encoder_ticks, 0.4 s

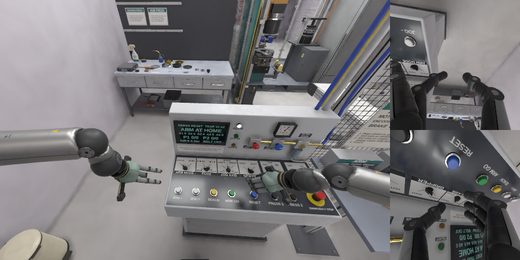R joints 79 82 -108 127 -31 -18 -5, 466 -281 1028, 45 33 -83, -57 82 2, 36, tips 0 -28 145, 23 26 146, 0 26 146, -23 26 147. L joints 103 58 -115 134 -69 -24 73, 451 251 1081, 34 0 -94, 0 100 0, 30, tips 0 25 145, 23 -101 131, 0 -23 147, -23 -99 132. Torso joints 905. Base. Head 0 42. Camera 138 -1 1638, 74 0 -67, 0 -100 0
2947,2984,819,3490,1697,1848,1996,36,0,-28,145,23,26,146,0,26,146,-23,26,147,3216,2707,740,3577,1257,1775,2879,30,0,25,145,23,-101,131,0,-23,147,-23,-99,132,905,0,0,2048,2047,2526

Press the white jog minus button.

2891,2996,791,3391,1801,1998,1776,36,0,-28,145,23,26,146,0,25,146,-23,26,147,3216,2707,740,3577,1257,1775,2879,30,0,25,145,23,-103,129,0,-22,146,-23,-103,128,905,0,0,2048,2046,2525
